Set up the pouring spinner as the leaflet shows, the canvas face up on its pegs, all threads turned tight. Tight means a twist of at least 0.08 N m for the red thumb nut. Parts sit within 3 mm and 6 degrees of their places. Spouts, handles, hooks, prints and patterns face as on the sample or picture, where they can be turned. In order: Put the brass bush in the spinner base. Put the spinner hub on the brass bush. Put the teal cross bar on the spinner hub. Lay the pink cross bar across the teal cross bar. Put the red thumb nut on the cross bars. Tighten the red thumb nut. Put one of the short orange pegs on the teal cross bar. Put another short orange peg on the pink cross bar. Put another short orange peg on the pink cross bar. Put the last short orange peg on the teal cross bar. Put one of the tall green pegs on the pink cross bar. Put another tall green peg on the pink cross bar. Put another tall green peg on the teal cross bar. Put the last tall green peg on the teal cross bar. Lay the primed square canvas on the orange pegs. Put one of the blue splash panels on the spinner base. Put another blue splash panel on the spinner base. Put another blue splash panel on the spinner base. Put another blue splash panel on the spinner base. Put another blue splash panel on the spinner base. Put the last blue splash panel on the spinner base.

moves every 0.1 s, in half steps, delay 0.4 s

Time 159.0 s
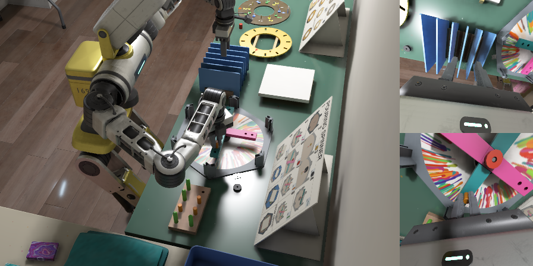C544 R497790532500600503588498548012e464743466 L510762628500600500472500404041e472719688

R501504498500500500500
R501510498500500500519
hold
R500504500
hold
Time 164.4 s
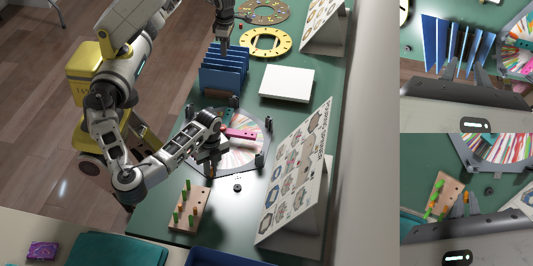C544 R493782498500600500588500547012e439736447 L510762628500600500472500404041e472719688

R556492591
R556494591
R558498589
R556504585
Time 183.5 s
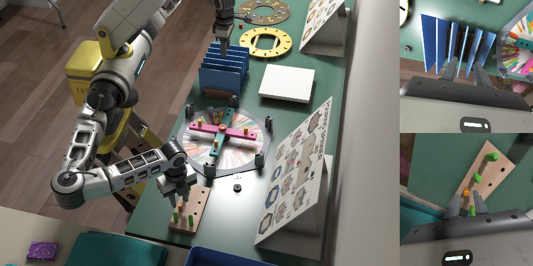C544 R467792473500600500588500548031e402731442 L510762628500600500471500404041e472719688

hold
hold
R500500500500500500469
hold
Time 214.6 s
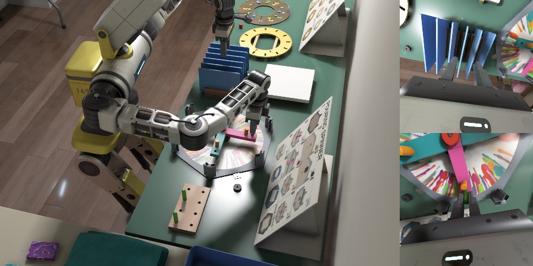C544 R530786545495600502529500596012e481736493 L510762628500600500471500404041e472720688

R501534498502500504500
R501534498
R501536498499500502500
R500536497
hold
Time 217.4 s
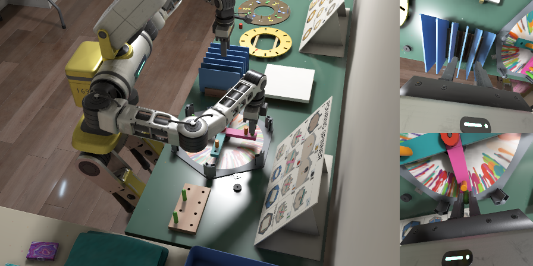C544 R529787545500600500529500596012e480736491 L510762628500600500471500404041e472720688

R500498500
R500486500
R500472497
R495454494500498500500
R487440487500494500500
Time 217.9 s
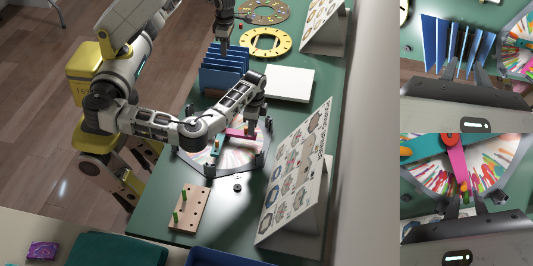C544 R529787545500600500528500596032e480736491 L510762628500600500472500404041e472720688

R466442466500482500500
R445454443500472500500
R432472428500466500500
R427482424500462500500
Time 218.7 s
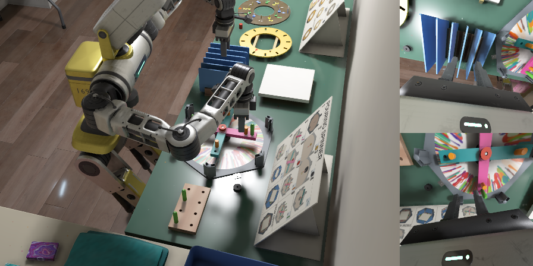C544 R517771532501600500507499600032e474729478 L510762628500600500471500404041e472720688

R424508425500462503500
R424512425500462500500
R426516423500462500500e396500445
R427520424499464502500
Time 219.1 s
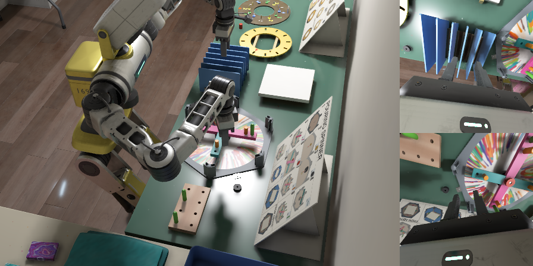C544 R501770515501600500479500598032e461730461 L510762628500600500472500404041e472720688

R427526427499464502500
R432532431500466500500
R444536442502472501500
R459536458500478503500
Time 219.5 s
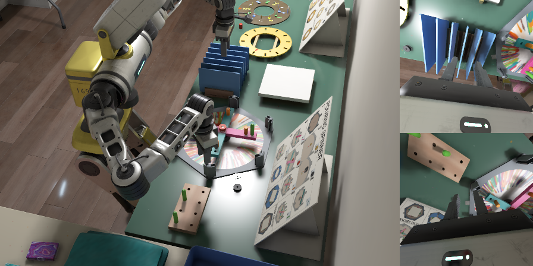C544 R485773499501600500453500588032e440732447 L510762628500600500471500404041e472719688

R475532476499486502500
R489526489
R498516496
R501508498
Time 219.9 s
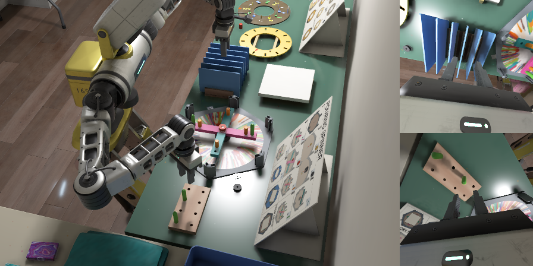C544 R472780485500600501435499576032e417732441 L510762628500600500472500404041e472719688

hold
hold
R500500500
hold
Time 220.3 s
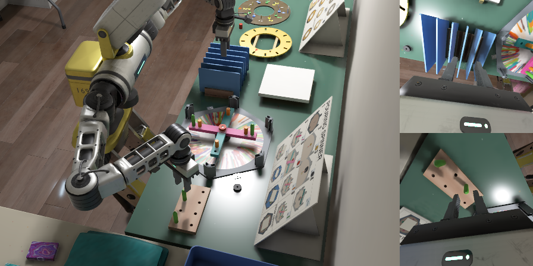C544 R470784483500600500431500573032e411732441 L510762628500600500472500404041e472719688

hold
R499510502
R499524502
R500538500
R500546500498498499500
R500542500
R499530502
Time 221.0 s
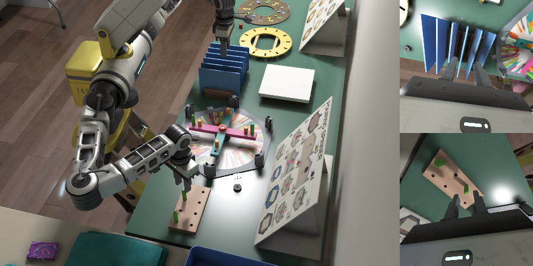C544 R470785483500600500432500573032e411732441 L510762628500600500471500404041e472719688

R500516500
hold
hold
R500500500500500500468
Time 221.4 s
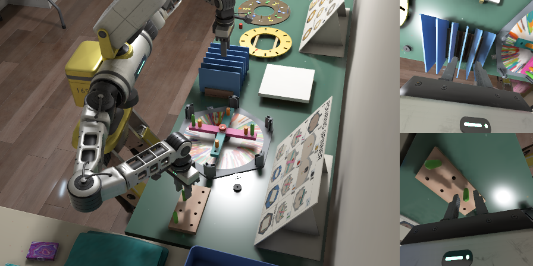C544 R470794483500600499431501572032e412734441 L510762628500600500471500404041e472719688

hold
hold
hold
R500498500
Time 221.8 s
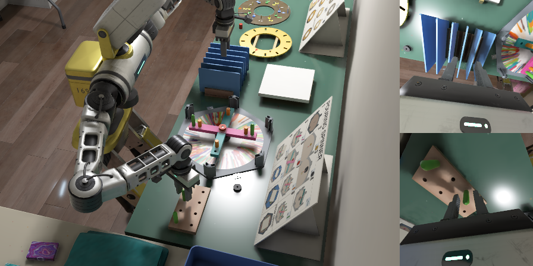C544 R470796483500600499431501572032e412735441 L510762628500600500472500404041e472719688

R502484501
R504468505
R513448523500492500500
R526434545502484501500
R540436566502478501500e591498512
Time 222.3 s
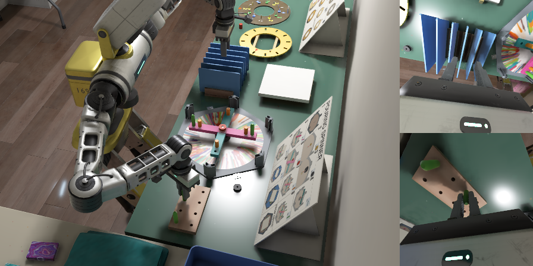C544 R470796483500600499431501572012e412735441 L510762628500600500472500404041e472719688

R551448582500472500500e614494522
R556460591500468500500
R557470594500468500500
R557478597501468498500
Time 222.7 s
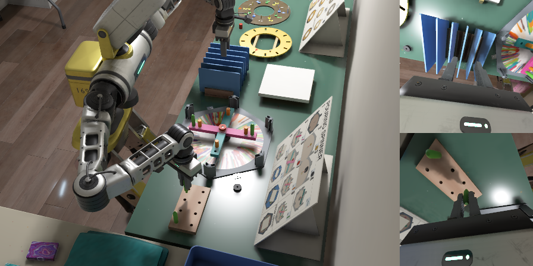C544 R473786488500600500427500568012e418734442 L510762628500600500472500404041e472719688

R557488597501466498500
R553500586500470500500
R542514570500476500500
R524524541501486498500
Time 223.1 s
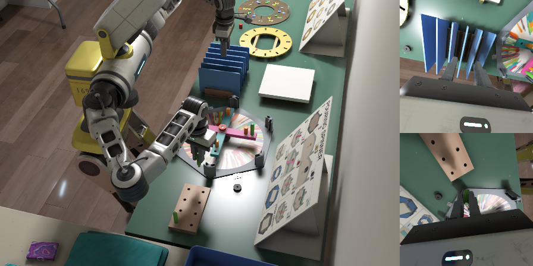C544 R484776507500600500414500551012e443733449 L510762628500600500472500404041e472719688

R509528514501494498500
R502522501
R500512500
hold
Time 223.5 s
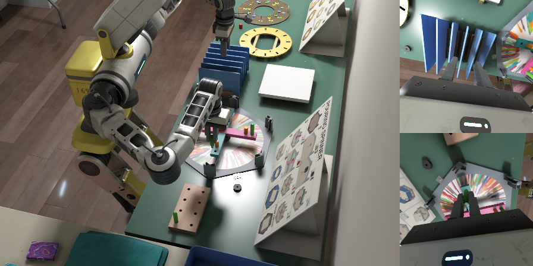C544 R495776525500600499405500531012e462734462 L510762628500600500472500404041e472719688

hold
hold
hold
hold
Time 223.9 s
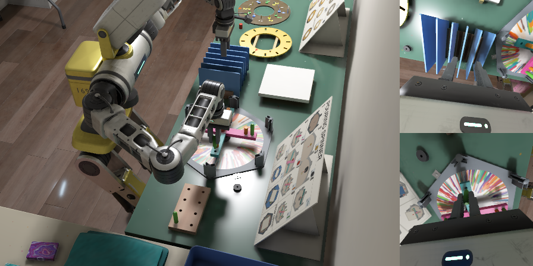C544 R496780527500600500404500528012e463736463 L510762628500600500471500404041e472719688

R501506498506500499500
R501512496508498499500
R501520496508498499500
R501524496
R501526498503500500500
R500522500
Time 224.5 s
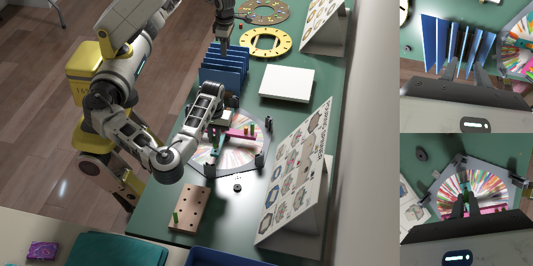C544 R496781527500600501404500528012e462737463 L510762628500600500472500404041e472719688

R500514500
hold
hold
R500510500
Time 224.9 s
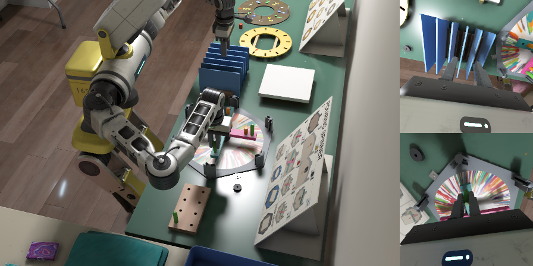C544 R496786526501600505404499528012e460740461 L510762628500600500472500404041e472719688

R498518499503500500500
R498526499
R498530499503500500500
R498530499503500500500
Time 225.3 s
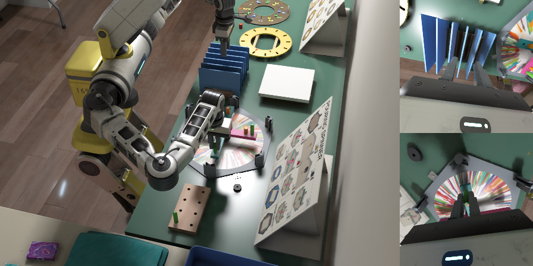C544 R496787526501600506404500528012e459740461 L510762628500600500472500404041e472719688

R498532499
R498532499
hold
hold
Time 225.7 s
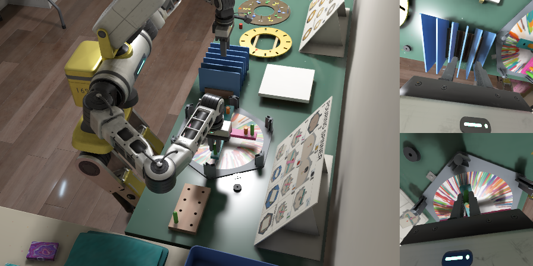C544 R496789526503600508404500527012e458742460 L510762628500600500471500404041e472719688

R498520499
R499508502494502505500
R499494502489500504500
R500484503489500504500e524478518
R500480503489500504500
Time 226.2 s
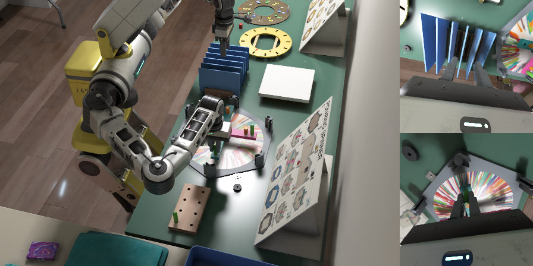C544 R496790526503599510404501527012e457742459 L510762628500600500471500404041e472719688

R500478503492500501500
R499486502
R500494500500500500500
hold
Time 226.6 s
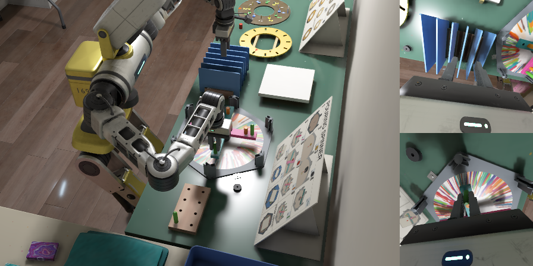C544 R496788526501600504404500527012e460740461 L510762628500600500472500404041e472719688

hold
R498506499503500500500 L500486503
R498514499507502498500 L503470510
R497526498510502497500 L508454529
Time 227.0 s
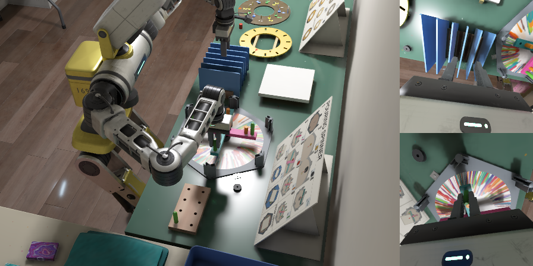C544 R496785526500600500404500528012e462738463 L510762628500600500472500404041e472719688

R498532496510500497500 L513448545
R498530499508500499500 L513466543
R498528499 L510490530
R498528499502500501500
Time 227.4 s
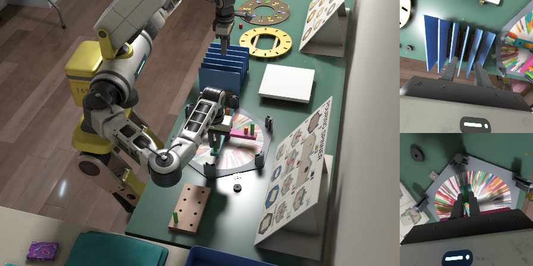C544 R496786526501600503404500528012e461739462 L510759629500600500471500404041e472719688

R498524499499500502500 L504504505
R500512500496500502500 L503502500
R499500502492500504500
R499490502489500504500
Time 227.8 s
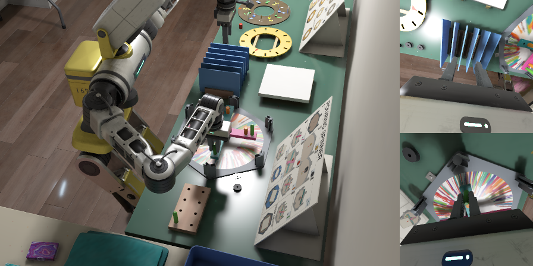C544 R496789526503600509404500528012e458741459 L512752637500600500471500404041e469719690

R499486502489500504519
R500490503
hold
R500498500
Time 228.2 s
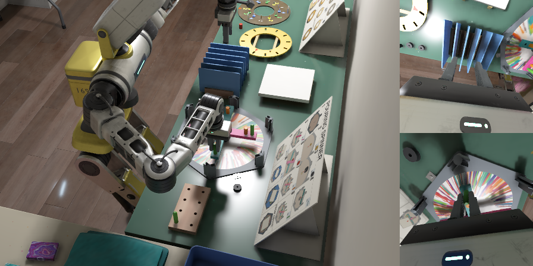C544 R496789526502600507404500528012e458741460 L513752638500600500472500404041e468720690

R500496500
R500486500
R498472496
R490450480
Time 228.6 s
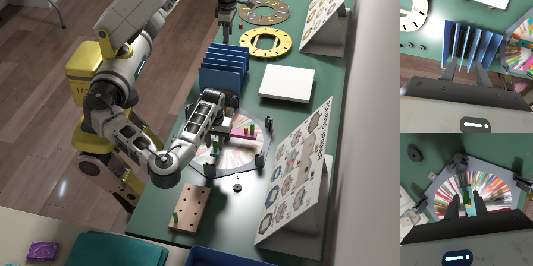C544 R496787526500600502404500528031e461739462 L513752638500600500472500404041e468720690

R480436460
R467444434
R456462416499500502500
R452480405
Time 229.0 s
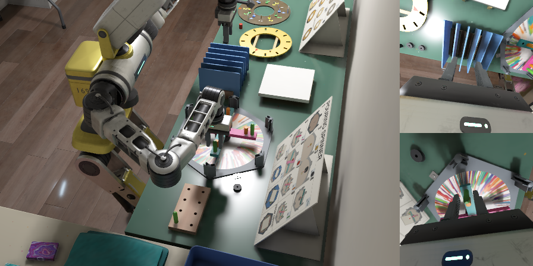C544 R496784526500600502404500528031e461738462 L513752638500600500471500404041e468719690

R451492402
R450504401497500500500
R448510403
R450516401
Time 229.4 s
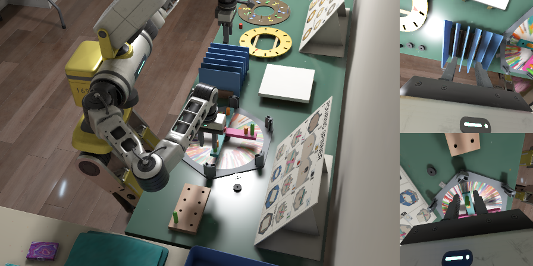C544 R489773513500600502404500528031e450733453 L513752638500600500472500404041e468720690

R451520402
R452526405
R454530409497500500500
R460532421
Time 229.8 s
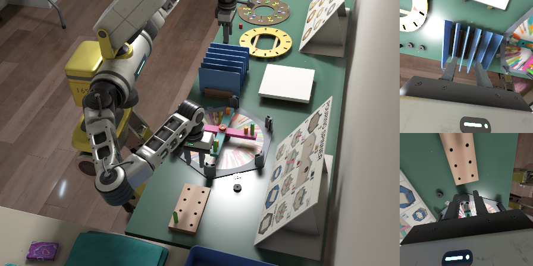C544 R479772492501600501404500528031e427732443 L513752638500600500472500404041e468720690

R469530439
R480526460
R489522479
R494514491
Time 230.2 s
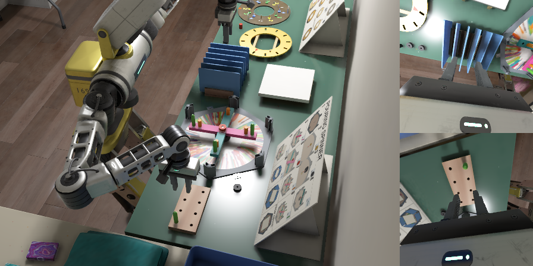C544 R469778472500600501404500528031e403730441 L513752638500600500472500404041e468720690

R500508497
hold
hold
hold
